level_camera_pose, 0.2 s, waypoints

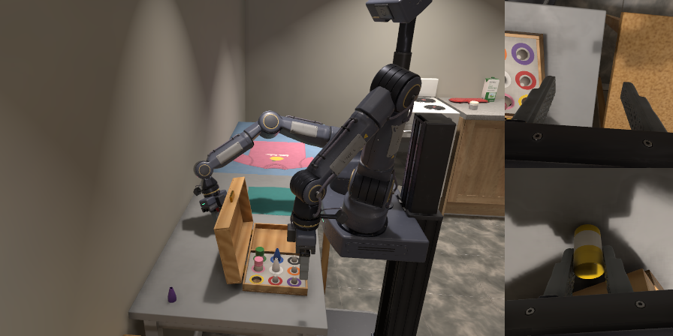R -109 749 1245, 33 91 -24, 59 0 81, 28. L 135 602 799, 1 100 0, -11 0 -99, 70. Base. Camera 783, 0 38 92, 100 0 0
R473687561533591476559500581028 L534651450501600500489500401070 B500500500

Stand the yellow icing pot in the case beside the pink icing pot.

R473678561531591474565500576022
